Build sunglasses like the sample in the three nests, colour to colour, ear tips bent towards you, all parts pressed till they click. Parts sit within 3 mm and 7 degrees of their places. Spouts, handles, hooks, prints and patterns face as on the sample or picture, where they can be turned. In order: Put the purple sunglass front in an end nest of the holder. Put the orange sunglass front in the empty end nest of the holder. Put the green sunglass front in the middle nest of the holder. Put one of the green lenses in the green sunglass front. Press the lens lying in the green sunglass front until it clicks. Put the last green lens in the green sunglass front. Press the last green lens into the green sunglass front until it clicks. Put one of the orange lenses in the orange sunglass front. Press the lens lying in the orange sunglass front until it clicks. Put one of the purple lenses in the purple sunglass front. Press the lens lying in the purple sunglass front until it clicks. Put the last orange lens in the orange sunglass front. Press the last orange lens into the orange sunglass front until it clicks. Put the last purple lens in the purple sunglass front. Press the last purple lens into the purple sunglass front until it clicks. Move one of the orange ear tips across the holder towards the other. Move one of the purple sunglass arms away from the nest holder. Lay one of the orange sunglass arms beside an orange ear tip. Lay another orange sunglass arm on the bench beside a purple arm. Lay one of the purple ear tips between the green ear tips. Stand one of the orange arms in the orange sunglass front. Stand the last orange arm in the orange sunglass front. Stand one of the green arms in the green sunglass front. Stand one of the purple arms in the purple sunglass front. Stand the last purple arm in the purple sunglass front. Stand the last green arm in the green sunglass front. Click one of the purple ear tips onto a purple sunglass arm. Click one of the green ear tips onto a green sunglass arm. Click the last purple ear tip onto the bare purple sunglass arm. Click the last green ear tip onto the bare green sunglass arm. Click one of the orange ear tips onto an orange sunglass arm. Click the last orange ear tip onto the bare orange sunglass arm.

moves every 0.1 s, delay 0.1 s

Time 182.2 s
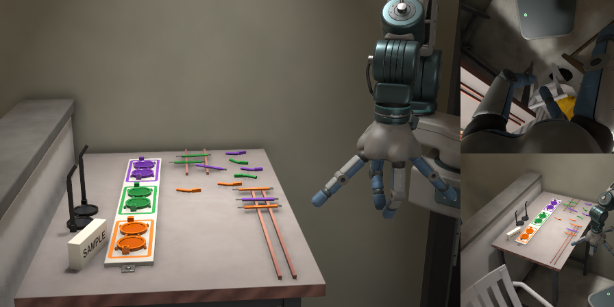C518 R573608499500600500515500401018t500481658i624500638m500519657r376500638e594500553

B506500507
R499500501 B512500499
B527500498
B541500499
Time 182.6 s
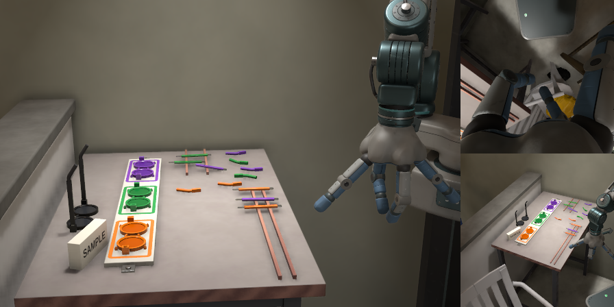C518 R571608493500600500516500401018t500481658i624500638m500519657r376500638e591500547

B551500499
B554500499
B552500499
B545500499
